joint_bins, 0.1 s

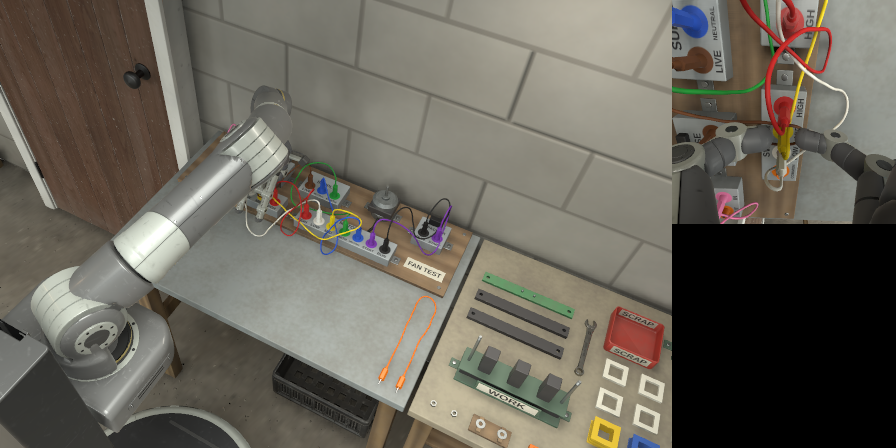R joints 23 66 46 76 149 -69 50, 720 39 104, 0 0 -100, -100 -1 0, 21, tips 0 -23 158, 30 125 157, 0 21 160, -30 125 157. Torso joints 844. Base. Camera -219 -559 1289, 59 25 -77, 46 -89 6

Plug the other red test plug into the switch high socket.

128 129 128 128 127 129 128 35 128 128 128 128 128 128 128 128 128 128 128 128 128 128 128 128
